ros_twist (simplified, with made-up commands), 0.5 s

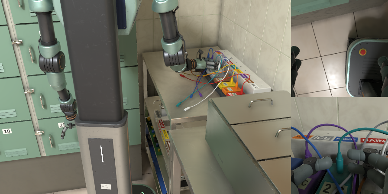R 517 -530 956, 49 -86 -9, -87 -50 1, 22, tips 0 -20 129, 12 19 130, -12 20 130. L 217 264 607, 15 3 -99, 0 -100 -3, 126, tips 0 75 145, 12 -74 147, -12 -74 147. Base. Camera -1131 -301 1641, 87 10 -49, 10 -99 -3

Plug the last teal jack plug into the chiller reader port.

right_twist: {linear: {x: -0.038, y: 0.064, z: 0.070}, angular: {x: 0.35, y: -0.53, z: -0.05}}
right_gripper: {position: 0.021}
right_thumb: {thumb_x: 0.000, thumb_y: 0.000, thumb_z: 0.000}
right_index: {index_x: 0.000, index_y: 0.000, index_z: 0.000}
right_middle: {middle_x: 0.000, middle_y: -0.008, middle_z: -0.001}
left_twist: {linear: {x: 0.000, y: 0.000, z: 0.000}, angular: {x: 0.00, y: 0.00, z: 0.00}}
left_gripper: {position: 0.126}
left_thumb: {thumb_x: 0.000, thumb_y: 0.000, thumb_z: 0.000}
left_index: {index_x: 0.000, index_y: 0.000, index_z: 0.000}
left_middle: {middle_x: 0.000, middle_y: 0.000, middle_z: 0.000}
cmd_vel: {linear: {x: 0.000, y: 0.000}, angular: {z: 0.000}}
